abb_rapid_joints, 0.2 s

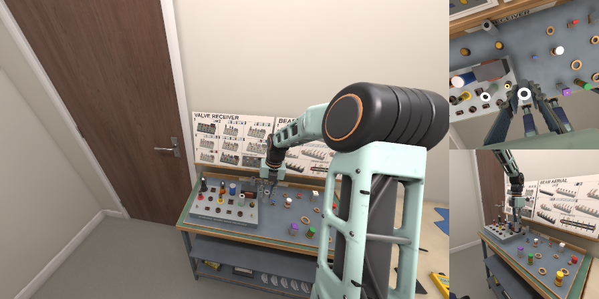R joints 5 28 13 103 -8 50 12, 512 44 153, 0 0 -100, -1 -100 0, 26. Torso joints 377. Base. Camera 8 151 714, 82 15 -55, 18 -98 0
MoveAbsJ [5.1,28.2,13.2,103.2,-8.2,49.7,12.3], vmax, fine, tool0;
g_MoveTo 26.2;
Set_torso [377.3];
Set_base [0.0,0.0,0.0];

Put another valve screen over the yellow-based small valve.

MoveAbsJ [0.0,27.4,14.1,100.6,-7.8,53.0,17.7], vmax, fine, tool0;
g_MoveTo 16.3;
Set_base [-0.1,-0.1,0.0];
